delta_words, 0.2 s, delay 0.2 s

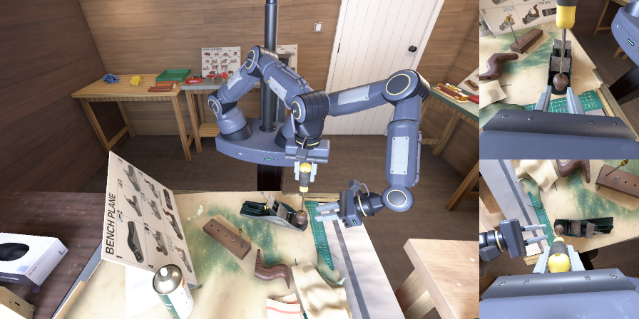R 175 442 501, 7 100 1, -95 6 31, 32. L 238 590 481, -77 57 28, 34 0 94, 30. Base. Camera 670, -3 59 80, 100 5 0

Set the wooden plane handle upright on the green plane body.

R right 6 up 20 away 15 tipleft 4 close 31 L right 0 B500500500
